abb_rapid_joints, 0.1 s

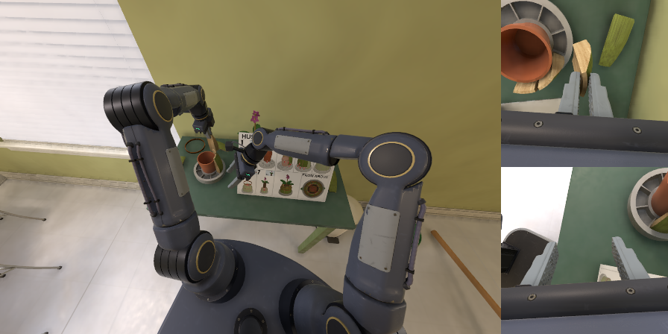R joints -27 56 26 83 -3 49 -72, 355 228 189, -29 49 -82, 87 50 -1, 63. L joints 10 32 -16 76 -8 56 79, 543 428 191, 17 2 -99, 97 16 17, 10. Torso joints 530. Base. Camera 43 28 736, 57 21 -80, 35 -94 0
T_ROB_R: MoveAbsJ [-26.6,56.1,26.0,83.2,-2.8,48.9,-72.1], vmax, fine, tool0;
T_ROB_R: g_MoveTo 63.0;
T_ROB_L: MoveAbsJ [9.7,31.6,-16.5,76.0,-8.0,56.4,78.6], vmax, fine, tool0;
T_ROB_L: g_MoveTo 10.0;
Set_torso [529.6];
Set_base [0.0,0.0,0.0];

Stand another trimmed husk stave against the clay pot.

T_ROB_L: MoveAbsJ [9.7,32.2,-17.3,79.5,-8.8,52.3,79.5], vmax, fine, tool0;
T_ROB_L: g_MoveTo 0.0;
